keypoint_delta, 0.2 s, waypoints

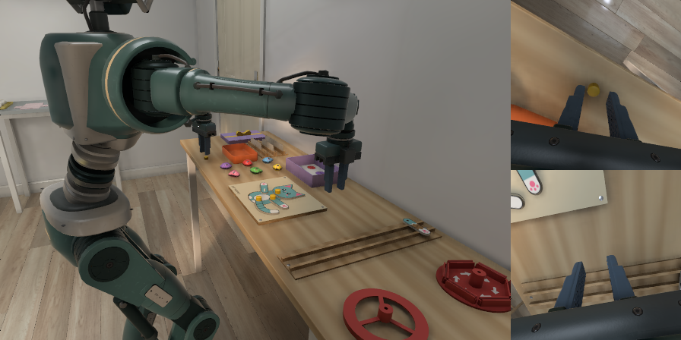R 210 358 790, 0 100 0, 90 0 43, 30. L -206 436 1307, -1 100 0, -64 -1 77, 30. Base. Camera 469, 0 37 93, 100 -1 0

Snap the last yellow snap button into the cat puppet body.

R500500500 L504512500 B500500500
